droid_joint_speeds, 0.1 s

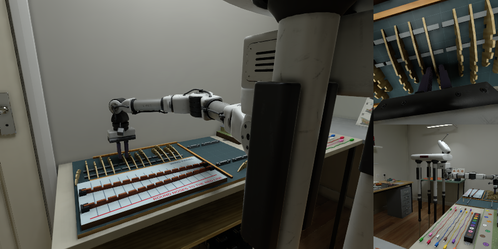R joints 17 93 -96 64 -85 86 47, 868 162 41, 0 0 -100, 0 100 0, 18. Torso joints 643. Base. Camera -5 346 388, 84 -49 -24, -51 -86 0

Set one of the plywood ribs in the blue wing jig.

[0.00, 0.00, 0.00, 0.00, 0.00, 0.00, 0.00, 1.00, 0.000, 0.000, 0.000, 0.00]
